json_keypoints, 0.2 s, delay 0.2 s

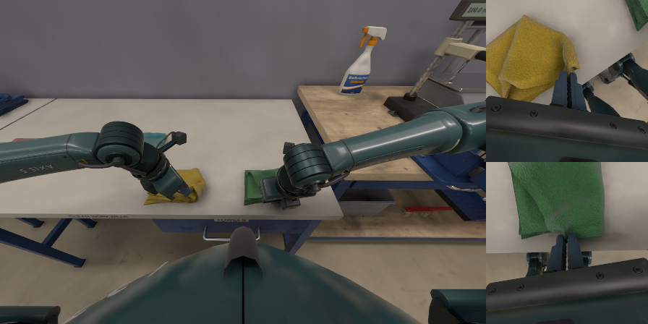R 352 -91 861, 29 6 -95, 16 -99 -1, 5. L 366 159 880, 21 -23 -95, -74 -67 0, 3. Base. Head 0 46. Camera 110 0 1255, 70 0 -72, 0 -100 0
{"right": {"points": [316.5, -98.1, 975.4, 349.5, -78.9, 861.0, 353.5, -103.6, 860.7]}, "left": {"points": [341.4, 186.0, 994.6, 357.8, 151.0, 880.4, 374.9, 166.6, 880.4]}, "base": [0.0, 0.0, 0.000], "head": [0.001, 0.798]}

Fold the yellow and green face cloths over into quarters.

{"right": {"points": [322.7, -87.5, 979.4, 355.3, -69.2, 864.5, 358.1, -96.0, 864.2]}, "left": {"points": [362.3, 222.9, 1000.3, 369.6, 185.3, 886.1, 387.8, 194.4, 886.1]}, "base": [0.0, -0.1, 0.000], "head": [-0.001, 0.798]}
